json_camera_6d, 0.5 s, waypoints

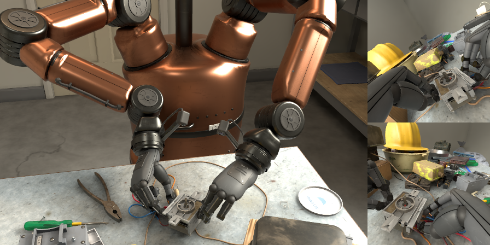R -28 158 705, 57 82 1, -58 40 -71, 5, tips 9 26 104, 13 52 106, 6 37 61, -8 34 54. L 38 163 668, -43 83 34, 42 -15 89, 0, tips 13 -34 104, 20 -41 105, 6 -41 105, -8 -35 50. Camera 519, 0 -86 -51
{"right": {"position": [-0.028, 0.158, 0.705], "rotation": [0.589, -0.399, -0.703, -0.577, 0.401, -0.711], "gripper": 0.005, "thumb": [0.009, 0.026, 0.104], "index": [0.013, 0.052, 0.106], "middle": [0.006, 0.037, 0.061], "ring": [-0.008, 0.034, 0.054]}, "left": {"position": [0.038, 0.163, 0.668], "rotation": [-0.797, -0.532, 0.286, 0.420, -0.150, 0.895], "gripper": 0.000, "thumb": [0.013, -0.034, 0.104], "index": [0.020, -0.041, 0.105], "middle": [0.006, -0.041, 0.105], "ring": [-0.008, -0.035, 0.050]}}

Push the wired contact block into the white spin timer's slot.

{"right": {"position": [-0.019, 0.161, 0.700], "rotation": [0.589, -0.404, -0.700, -0.573, 0.402, -0.714], "gripper": 0.003, "thumb": [0.013, 0.027, 0.105], "index": [0.013, 0.051, 0.105], "middle": [0.006, 0.037, 0.061], "ring": [-0.008, 0.034, 0.054]}, "left": {"position": [0.033, 0.164, 0.672], "rotation": [-0.791, -0.539, 0.289, 0.428, -0.150, 0.891], "gripper": 0.000, "thumb": [0.013, -0.038, 0.103], "index": [0.020, -0.041, 0.105], "middle": [0.005, -0.038, 0.103], "ring": [-0.008, -0.035, 0.051]}}
